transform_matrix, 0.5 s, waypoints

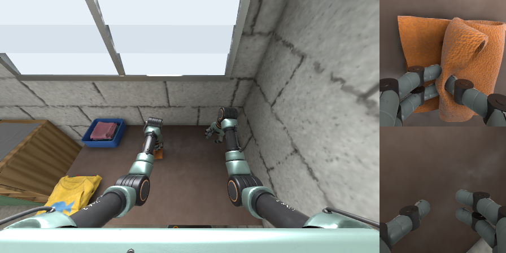R 578 -137 117, 10 17 -98, 70 69 19, 29, tips 0 -24 146, 12 23 147, -12 23 147. L 555 228 43, -2 20 -98, -10 97 21, 0, tips 0 8 142, 12 -9 144, -12 -8 144. Base. Head 0 50. Camera 132 0 768, 64 0 -77, 0 -100 0
right matrix: -0.711 0.696 0.101 0.578 0.701 0.692 0.172 -0.137 0.050 0.193 -0.980 0.117; gripper: 0.029; thumb: 0.000 -0.024 0.146; index: 0.012 0.023 0.147; middle: -0.012 0.023 0.147
left matrix: -0.995 -0.096 -0.019 0.555 -0.098 0.974 0.205 0.228 -0.001 0.206 -0.979 0.043; gripper: 0.000; thumb: 0.000 0.008 0.142; index: 0.012 -0.009 0.144; middle: -0.012 -0.008 0.144
base: 0.000 0.000 0.000
head: 0.001 0.874

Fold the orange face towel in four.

right matrix: -0.711 0.696 0.101 0.578 0.701 0.692 0.171 -0.137 0.049 0.193 -0.980 0.117; gripper: 0.030; middle: -0.012 0.023 0.146
left matrix: -0.995 -0.096 -0.019 0.555 -0.098 0.974 0.205 0.231 -0.001 0.206 -0.978 0.043; gripper: 0.026; thumb: 0.000 0.024 0.146; index: 0.012 -0.022 0.147; middle: -0.012 -0.023 0.147
head: 0.001 0.872
